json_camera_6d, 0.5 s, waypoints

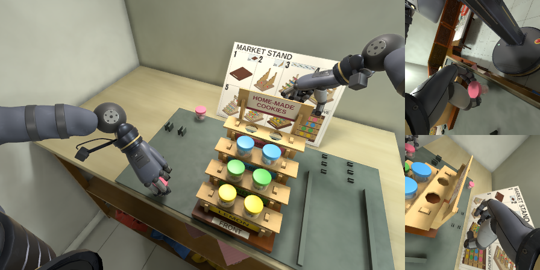R 285 -73 591, 0 69 72, -80 -43 42, 26, tips 16 19 107, 16 75 108, 6 43 74, -10 40 66, -21 39 60. L -122 136 563, 26 53 81, -55 -60 57, 39, tips 15 -19 125, 24 -73 125, 6 -73 125, -10 -40 62, -21 -39 56. Base. Head 22 46. Camera 1375, 0 -69 -72
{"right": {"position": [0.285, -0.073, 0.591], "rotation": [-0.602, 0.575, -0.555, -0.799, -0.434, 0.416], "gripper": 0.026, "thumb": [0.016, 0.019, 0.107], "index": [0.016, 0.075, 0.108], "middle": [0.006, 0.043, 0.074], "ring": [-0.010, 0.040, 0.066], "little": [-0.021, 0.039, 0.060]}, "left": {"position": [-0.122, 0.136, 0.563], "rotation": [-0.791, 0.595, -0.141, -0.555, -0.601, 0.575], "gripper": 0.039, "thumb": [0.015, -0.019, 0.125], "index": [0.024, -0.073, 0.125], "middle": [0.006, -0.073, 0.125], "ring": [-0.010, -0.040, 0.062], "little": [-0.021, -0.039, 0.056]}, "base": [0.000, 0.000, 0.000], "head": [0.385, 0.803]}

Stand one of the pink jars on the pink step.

{"right": {"position": [0.285, -0.073, 0.591], "rotation": [-0.602, 0.575, -0.555, -0.799, -0.435, 0.416], "gripper": 0.026, "thumb": [0.016, 0.019, 0.107], "index": [0.016, 0.075, 0.108], "middle": [0.006, 0.043, 0.074], "ring": [-0.010, 0.040, 0.066], "little": [-0.021, 0.039, 0.060]}, "left": {"position": [-0.063, 0.059, 0.520], "rotation": [-0.791, 0.595, -0.141, -0.555, -0.602, 0.574], "gripper": 0.024, "thumb": [0.015, -0.030, 0.123], "index": [0.023, -0.067, 0.124], "middle": [0.006, -0.068, 0.124], "ring": [-0.010, -0.041, 0.057], "little": [-0.021, -0.040, 0.052]}, "base": [0.000, 0.000, 0.000], "head": [0.384, 0.803]}
